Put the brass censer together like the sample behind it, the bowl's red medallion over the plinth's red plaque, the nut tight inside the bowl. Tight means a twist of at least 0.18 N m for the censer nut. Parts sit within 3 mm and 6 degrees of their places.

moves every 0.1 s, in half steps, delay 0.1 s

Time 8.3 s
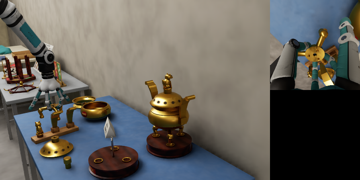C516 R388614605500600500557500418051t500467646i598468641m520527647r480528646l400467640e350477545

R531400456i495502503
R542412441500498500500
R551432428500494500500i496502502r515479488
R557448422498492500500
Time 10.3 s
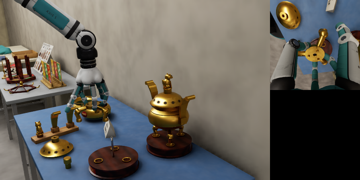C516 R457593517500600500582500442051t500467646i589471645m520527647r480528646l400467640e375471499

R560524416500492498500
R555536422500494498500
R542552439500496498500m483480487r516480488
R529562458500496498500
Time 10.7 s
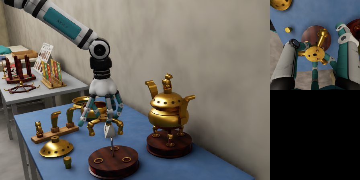C516 R468600502500600500584500446051t500467646i589471645m520527647r480528646l400467640e382479494

R514554477
R505536492
R498512498
hold
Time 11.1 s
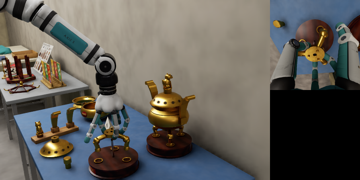C516 R472612498500600500585500448051t500467646i589471645m520527647r480528646l400467640e389488491

R498492500
hold
hold
R498496498500502500500
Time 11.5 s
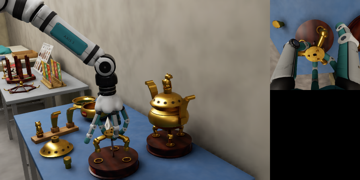C516 R471612498501600500585500448051t500467646i589471645m520527647r480528646l400467640e389489492

R496500498498504500500
R496504500
R498504500
R498504498
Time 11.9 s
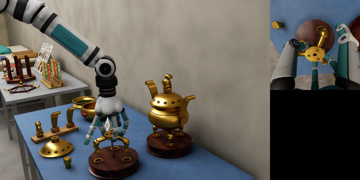C516 R471615498500600499584499446051t500467646i589471645m520527647r480528646l400467640e390490492

R498502496
R498504498
R498502498
R498504498
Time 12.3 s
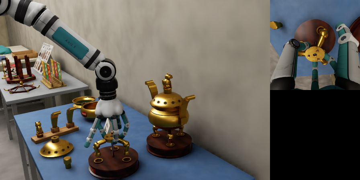C516 R471617498500600499584499446051t500467646i589471645m520527647r480528646l400467640e390491492

R498504498
R498504498
R500502498
R498502498
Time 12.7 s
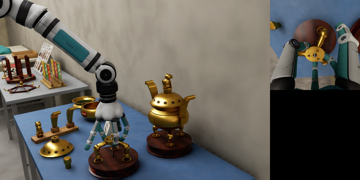C516 R471620498500600499584499446051t500467646i589471645m520527647r480528646l400467640e391493492

R498502498
R498504498
R498504498
R498504498
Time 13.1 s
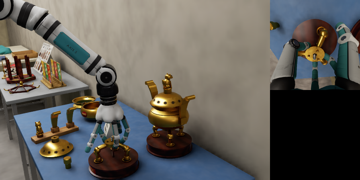C516 R471622498500600499584499446051t500467646i589471645m520527647r480528646l400467640e392494492

R498502498
R498498498
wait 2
R498502498t500517492i501499499m486484491r514484491
Rt500498502i507497496m501505502r499504502l496499497
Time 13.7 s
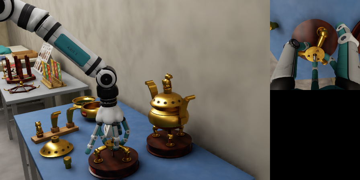C516 R471623498500600499584499446051t500467646i589471645m519527646r480528646l400467640e392495492

Rt500457502i516495490m522532503r479529503l491498492
Rt500425488i520493486m545562488r456561488l491497492
Rt500429481i517494487m542556484r456559481l491497491
Rm529538479r471539480l491497491
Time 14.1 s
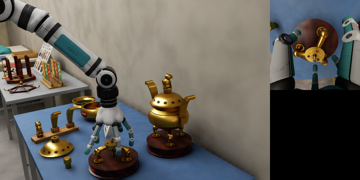C516 R471624498500600499584499446155t500411645i605466635m549569648r451568647l396466637e393496492

Rt500483488i505499496m514518485r487517486l491497492
Rl491497492
Rr498503497l493498493
Rt500498498l497499497
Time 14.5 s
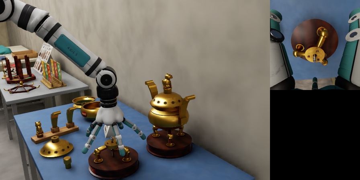C516 R471624498500600499584499446158t500383628i613464628m569595629r431595629l387463629e392496492

R498490500t500512509i496501503m497496503r503497503l505502503
R498478500i492502505m495493505r505493505l509503505
R498464500t500511508i489503507m493491507r507490507l512504507
R494454504t500506504i489504507m493491507r507490507l510503506
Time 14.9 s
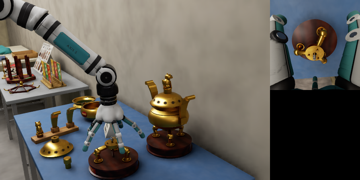C516 R471621498501600499584499446158t500393636i607465632m566590633r435590633l393465633e392494492

R485456521500494496500t500504503i490504507m497496503r503496503l510503507
R475468546501486492500t500503502i497501502m497497503r502497503l505502503
R463484569501476484500t500503502i496501502m498497503r502498502l504501503
R455494581502466472500i497501502m498497503r502497503l502501502
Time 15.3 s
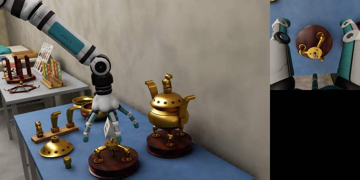C516 R467613508508600500589493455158t500399639i598468638m560583638r440583638l403469639e385483497

R450500588504460464500t500502501i495502503m498497502r502497502l504501502
R448504588504458464500t500511505i482506508m490486507r510486507l517506507
R452506583502456472500t500500501i500500501m500499501r500499501l500500501
R457506577499458482500t500504502i493502503m495492504r505493504l507502504
